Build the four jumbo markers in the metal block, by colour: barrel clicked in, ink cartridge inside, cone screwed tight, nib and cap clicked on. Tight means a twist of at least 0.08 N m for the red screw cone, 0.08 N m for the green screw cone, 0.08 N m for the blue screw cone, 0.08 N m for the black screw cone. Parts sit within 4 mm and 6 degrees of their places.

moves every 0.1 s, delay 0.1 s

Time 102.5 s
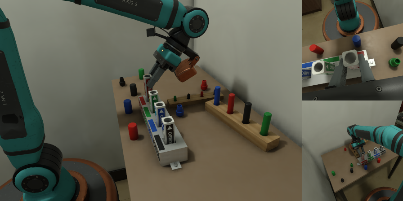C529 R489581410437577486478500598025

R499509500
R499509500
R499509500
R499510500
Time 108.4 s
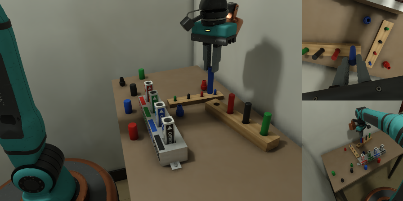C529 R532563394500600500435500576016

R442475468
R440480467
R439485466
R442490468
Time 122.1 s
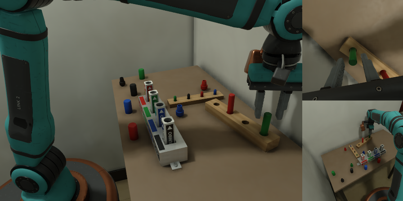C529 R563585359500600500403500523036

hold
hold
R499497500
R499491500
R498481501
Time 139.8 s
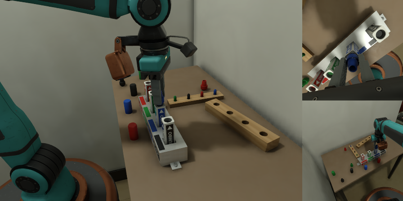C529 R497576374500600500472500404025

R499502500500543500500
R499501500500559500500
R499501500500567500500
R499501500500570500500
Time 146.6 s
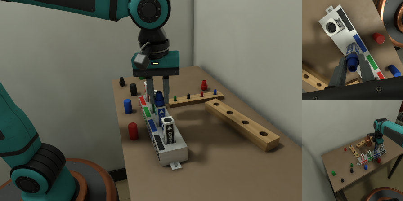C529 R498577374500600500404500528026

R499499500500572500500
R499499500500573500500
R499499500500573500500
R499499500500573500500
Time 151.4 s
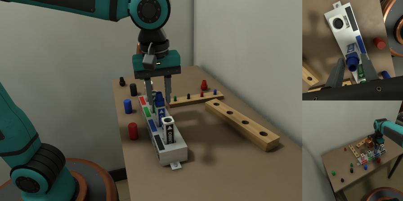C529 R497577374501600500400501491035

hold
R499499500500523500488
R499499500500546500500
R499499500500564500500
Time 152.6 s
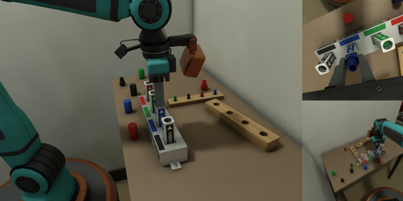C529 R498577374500600500504500600025

R499499500500574500500
R499499500500574500500
R499499500500573500500
R499499500500573500500
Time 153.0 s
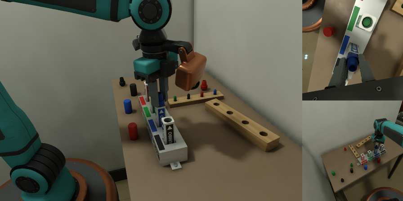C529 R498577374500600500582500557025

R499499501500573500500
R499499501500573500500
R499499501500573500500
R500499500500573500500
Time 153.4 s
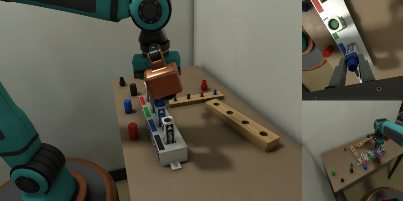C529 R497577374500600500598500479025

R500499500500573500500
R500499500500573500500
R500499500500570500500
R500499500500553499500
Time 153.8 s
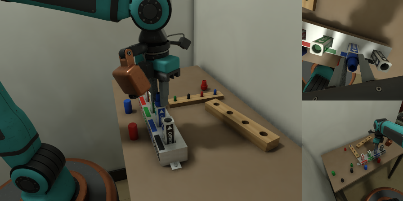C529 R497577374500600500552500414025

R500499500500529499510
R499499500500492499500
R499499500500460500500
R499498500500438500500
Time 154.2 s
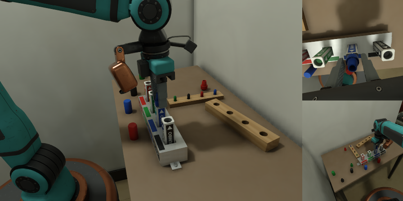C529 R498577374500600500544500410035

R499499500500429500500
R499499500500427500500
R499499500500426499500
R499499500500426499500
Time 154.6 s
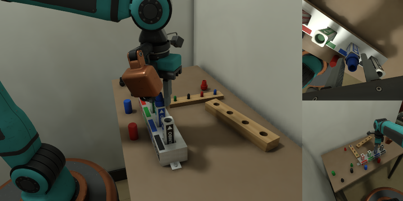C529 R498577374500600500595501470035

R499499500500425499500
R499499500499425499500
R499499500500425500500
R499499500500426500500
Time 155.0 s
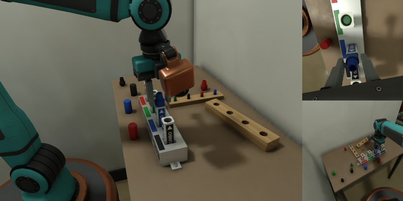C529 R498577374500600500586500551035

R499499500500426500500
R499499500500426499500
R499498500500425499500
R499499500500425500500
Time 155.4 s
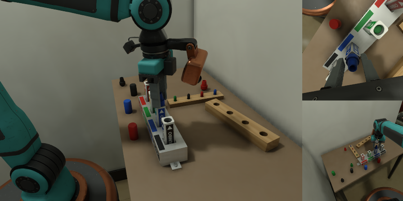C529 R498577374500600500531500595035

R499499500500425500500
R499499500500426500500
R499499500500426500500
R499499500500426500500
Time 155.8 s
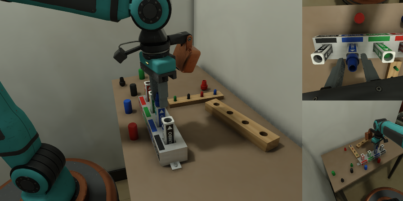C529 R498577374500600500450500587035

R499499500500425500500
R499499500500425500500
R499499500500429500500
R499499500500447500500
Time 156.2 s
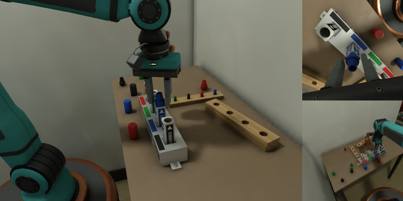C529 R498577374500600500402501521035

R499499500500471500487
R499499500500507500500
R499499500500538500500
R499499500500559500500
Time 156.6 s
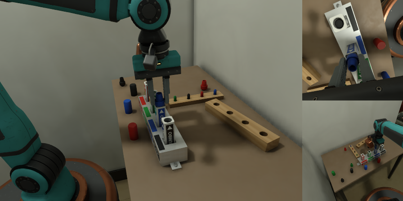C529 R498577374501600500400500495026

R499499500500568500500
R499499500501571500496
R499499500501571500500
R499499500501571500500
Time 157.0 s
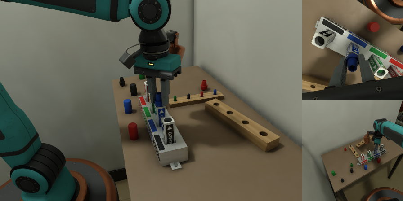C529 R498577374500600500423500564026

R499499500500571500500
R499499500500572500500
R499499500500572500500
R499499500500572499500
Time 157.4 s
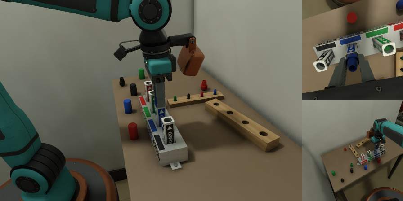C529 R498578374500600500492500600026

R499499500500571499500
R499499500500571499500
R499499500500571499500
R499499500500572499500
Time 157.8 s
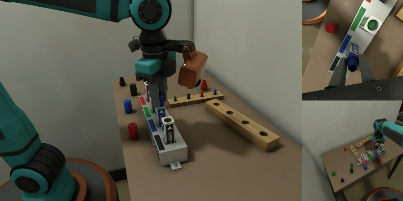C529 R497578374500600500573500568026

R499499500500572499500
R500499500500572499500
R500499500500571500500
R500499500500571500500
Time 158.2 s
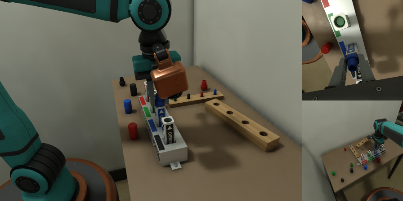C529 R497578374500600500600500494026

R500499500500571499500
R500499500500572499500
R500499500500569499500
R500499500500557500500
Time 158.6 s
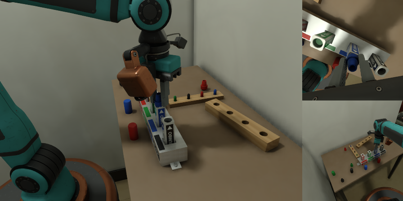C529 R497578374500600500566500425026

R500499500500542500500
R499499500500526500500
hold
hold
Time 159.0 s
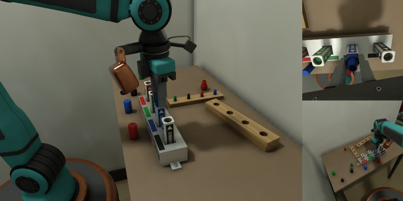C529 R498578374500600500534500406026

hold
hold
hold
R499499500500500500515
hold
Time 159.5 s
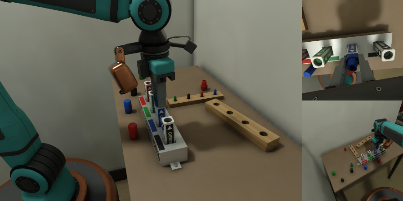C529 R498578374500600500533500406025

hold
hold
R499494500
R499487500
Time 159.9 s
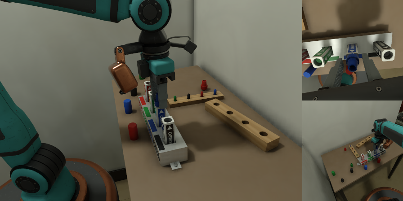C529 R498578374500600500533500406040

R499476504500497500506
R497466512500491500500
R495467526500481499500
R491477542500468499500
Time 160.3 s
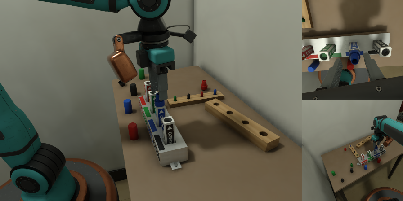C529 R497570376500600500538500408046

R489490554500458500500
R489501559500451500500
R489507559500448500500
R489511557500446500500
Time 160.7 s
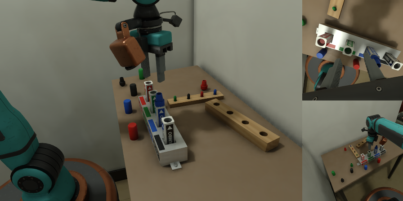C529 R494567392500600500575500434046

R489513555501445500500
R489515554501444500500
R490517553501444500500
R490519553501445500500
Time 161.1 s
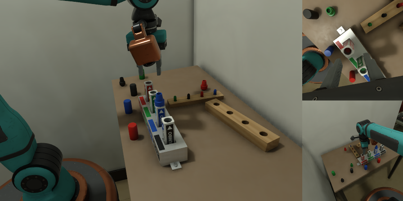C529 R491572412500600499600500497046

R490522553501446500500
R490526553501446500500
R490530550501450500500
R491533543500456500500
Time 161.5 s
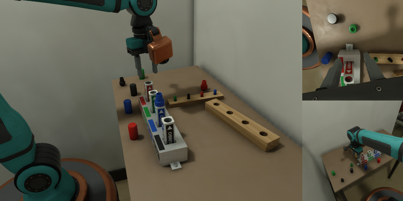C529 R488579427500600499588500548046

R493532533501466500500
R495529521501475500500
R497521511501484500500
hold
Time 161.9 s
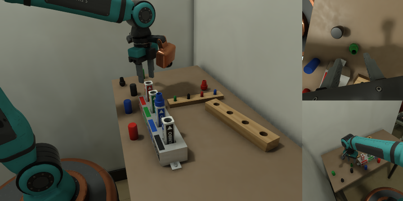C529 R486590438500600500562500579046

R499505501
hold
hold
hold
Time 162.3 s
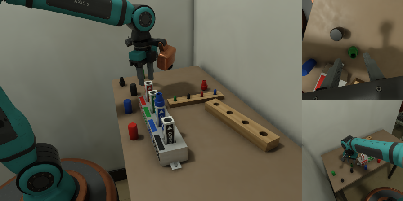C529 R486591438500600500560500580046

R500511500
R500522500
R500530500
R499529500
R499522500
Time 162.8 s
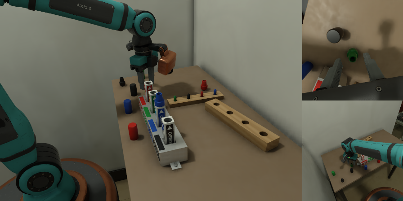C529 R487597438500600500560500580046

R499514500
hold
R499503500500500500476
hold
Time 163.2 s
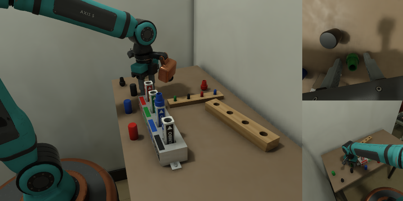C529 R486603438500600500560500580043

hold
hold
R499498499
R499491499500497500496
R499482499500491500500
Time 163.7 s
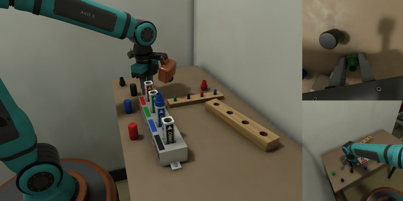C529 R486603438500600500559500581026

R500470498500476499500
R500462496500461500500
R501458492500449500500
R501460489500444500500
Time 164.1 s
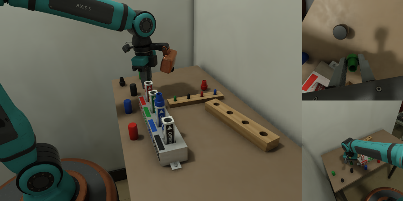C529 R487592437500600500527500596026

R501463486500442500500
R501467484500441500500
R502469481500441500500
R502473479500440500500
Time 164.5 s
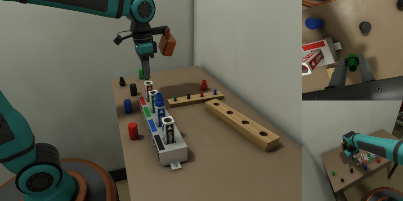C529 R487582433500600500471500596026

R503476477500440500500
R503479475500440500500
R503482474500441500500
R503484472499441500500
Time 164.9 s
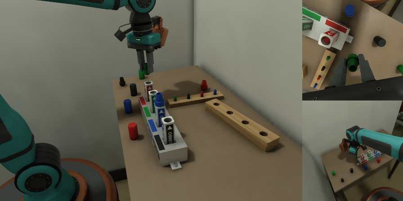C529 R488575426500600500418500557026

R504486471499440500500
R504489470499440500500
R504491469500440500500
R504493468500440500500
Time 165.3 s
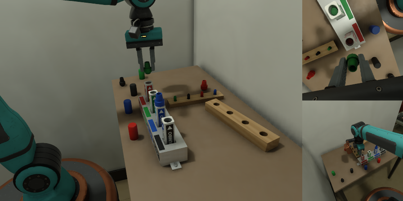C529 R490571417500600500400500493026

R504495467500441500500
R504498465499441500500
R504501463499441500500
R504503462499442500500
